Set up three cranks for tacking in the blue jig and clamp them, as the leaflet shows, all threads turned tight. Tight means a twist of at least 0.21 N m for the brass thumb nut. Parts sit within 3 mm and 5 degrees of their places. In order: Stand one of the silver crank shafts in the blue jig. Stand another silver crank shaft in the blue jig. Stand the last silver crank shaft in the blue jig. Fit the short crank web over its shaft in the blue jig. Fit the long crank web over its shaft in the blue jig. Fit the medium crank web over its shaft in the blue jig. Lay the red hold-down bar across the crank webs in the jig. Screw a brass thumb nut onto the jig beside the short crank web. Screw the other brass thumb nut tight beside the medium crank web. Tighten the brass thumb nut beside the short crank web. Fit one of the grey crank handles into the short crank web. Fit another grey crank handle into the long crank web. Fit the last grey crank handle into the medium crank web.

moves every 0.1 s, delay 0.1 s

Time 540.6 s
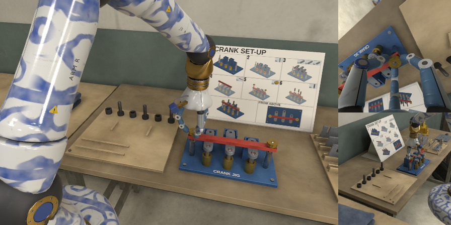C532 R523607395499600500477500597026t500479647i518510647m483510647e474502346

R500500499500501500500t500517492
Rm520488488
R500499500500504500500
R500499500500523500500e494501506
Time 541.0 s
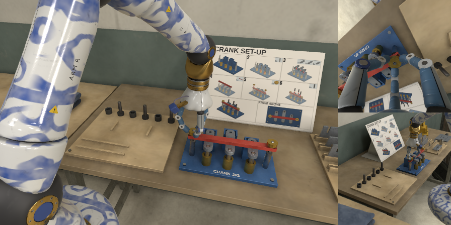C532 R523607395499600500478500598023t500481646i518510646m484510646e474502346

R500500500499544500500
R500500500499554500500
R500499500500554500500t500517492i478490488m520486487
R500499500500543500500t500516492i479491488m518487488
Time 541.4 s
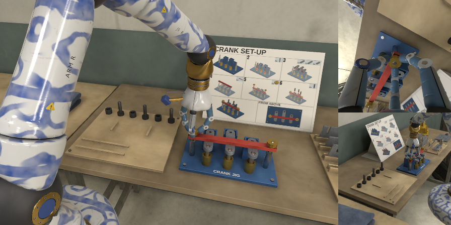C532 R523608395499600500540500592023t500480646i518509646m484510646e471503349

R500500500499531500500t500518491i477489486m521485486
R500499500499525500500t500516492i480490488m519487488
R500499500500523500500i480491489
R500499500500523499500t500517492i478490488m520486488
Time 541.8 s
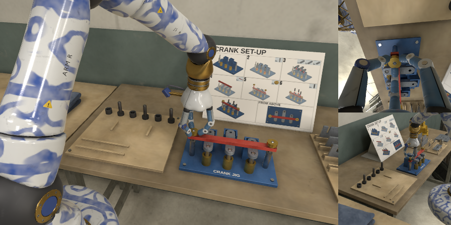C532 R523608395499600500577501564023t500480646i518509646m484510646e469503352

R500499500500523499500t500519490i476489485m522484485
R500499500500523500500t500522488i473487483m525482482
R500499500500524500500i472487482m526482481
R500499500499524500500m526481481
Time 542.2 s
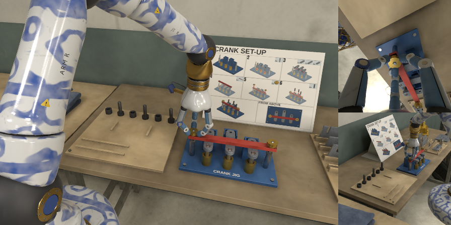C532 R523608395499600500594501534023t500480646i518509646m484510646e467504353

R500499500500523500500m525481481
R500499501500523500500
R500499501500523500500i470489481
R500499501500518500500
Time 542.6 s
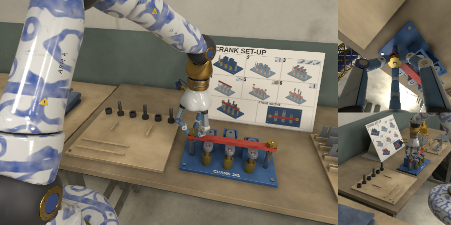C532 R523608395499600500600501500023t500480646i519508646m485511646e465504355

R500499501500512500500m524479481
R500499501500508500500
R500499501500508500500i469490481m523478481
R500499501500508500500
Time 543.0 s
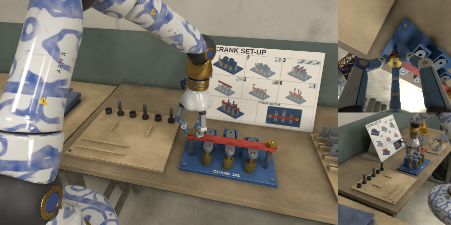C532 R523608395499600500599501483023t500480646i519508646m485511646e464505356

R501499501500508500500
R500500500500499500500
Ri469492481m522477481
hold
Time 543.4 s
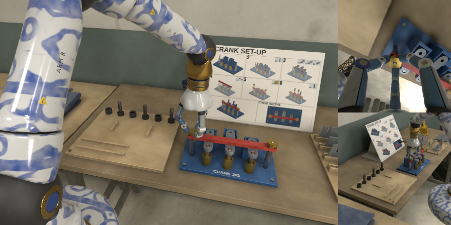C532 R523608395499600500598501480023t500481646i518508646m485511646e464505356

hold
hold
hold
R500500500500496500500t500516492i478492488m518484488
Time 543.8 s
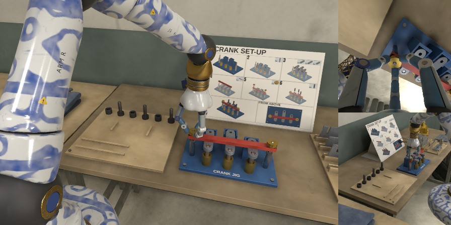C532 R523608395499600500598501481023t500480646i518509646m485510646e464505356

R500500500500492500500t500505498i493498497m505495497
R500500500500490500500t500499500i501500500m500501500
R500500500500489500500t500499500i501500500m499501500
R500500500500489500500t500498500i502500500m499501500
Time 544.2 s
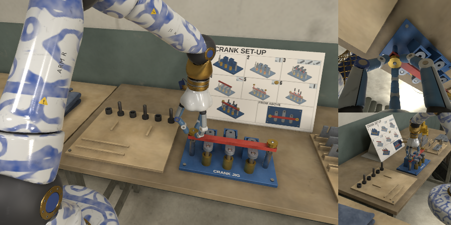C532 R523608395499600500600501493026t500479646i519510646m483511646e465505355

R500500500500490500500t500498500i502500500m499501500
R500500500500494500500t500495500i504502500m495503500
Rt500495500i504503500m494503500
Rm495502500
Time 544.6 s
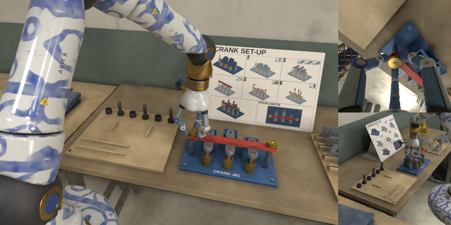C532 R523608395499600500600501505033t500475646i522511646m480513646e465504355

hold
hold
hold
Ri500501500
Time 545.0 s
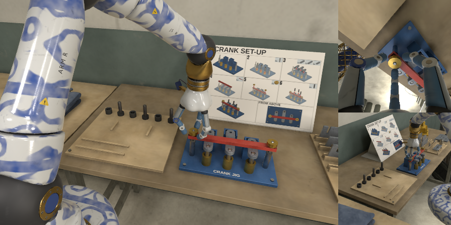C532 R523608395499600500600501504039t500473646i525513646m476514646e465504355

hold
hold
R500491500
R502482499500499500500
